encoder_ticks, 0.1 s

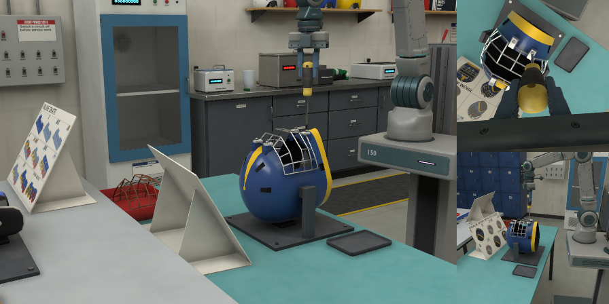R joints -2 5 -19 105 2 71 135, 454 -110 1221, 0 0 -100, -46 89 0, 31. Torso joints 596. Base. Camera 1641 933 1331, -63 -75 -22, -77 64 -1
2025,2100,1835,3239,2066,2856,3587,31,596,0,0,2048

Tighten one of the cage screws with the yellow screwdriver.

2041,2097,1852,3242,2063,2855,3266,22,596,0,0,2048
